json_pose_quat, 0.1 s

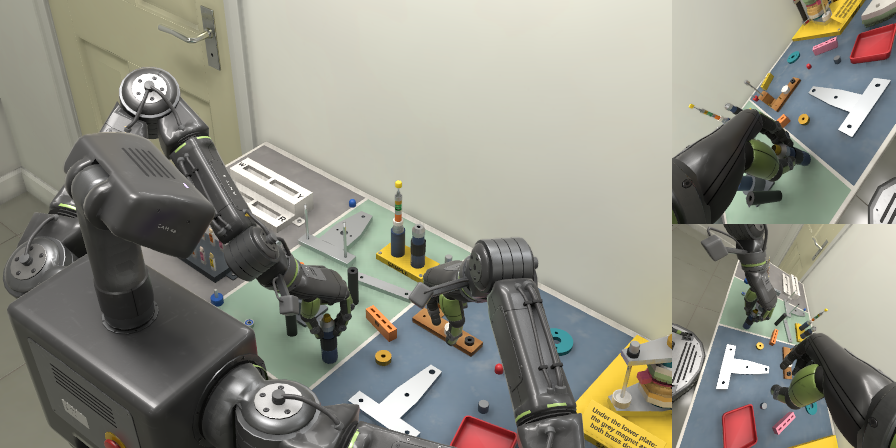R 374 -230 1006, 0 0 -100, 46 89 0, 15, tips 15 25 125, 15 68 126, 6 43 74, -10 40 66, -21 39 60. L 363 -16 880, 3 0 -100, -89 46 -3, 13, tips 15 -32 124, 24 -58 125, 6 -62 125, -10 -43 56, -22 -42 51. Base. Camera -405 -712 1926, 59 51 -62, 63 -77 -3
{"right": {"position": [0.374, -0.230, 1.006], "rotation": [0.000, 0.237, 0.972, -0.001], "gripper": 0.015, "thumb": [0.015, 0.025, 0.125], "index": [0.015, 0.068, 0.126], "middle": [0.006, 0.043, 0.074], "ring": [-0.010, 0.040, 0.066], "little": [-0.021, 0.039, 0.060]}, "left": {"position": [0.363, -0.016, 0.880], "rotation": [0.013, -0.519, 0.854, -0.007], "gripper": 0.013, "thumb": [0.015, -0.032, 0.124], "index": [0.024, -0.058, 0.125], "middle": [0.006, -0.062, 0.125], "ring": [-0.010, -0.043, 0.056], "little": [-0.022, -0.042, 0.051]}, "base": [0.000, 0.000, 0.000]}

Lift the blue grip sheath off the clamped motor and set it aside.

{"right": {"position": [0.373, -0.230, 1.006], "gripper": 0.016, "thumb": [0.015, 0.026, 0.125], "middle": [0.006, 0.043, 0.073], "little": [-0.021, 0.039, 0.059]}, "left": {"position": [0.363, -0.016, 0.878], "gripper": 0.000, "thumb": [0.016, -0.050, 0.119], "index": [0.023, -0.051, 0.122], "middle": [0.006, -0.051, 0.120], "ring": [-0.011, -0.043, 0.056], "little": [-0.021, -0.041, 0.052]}}
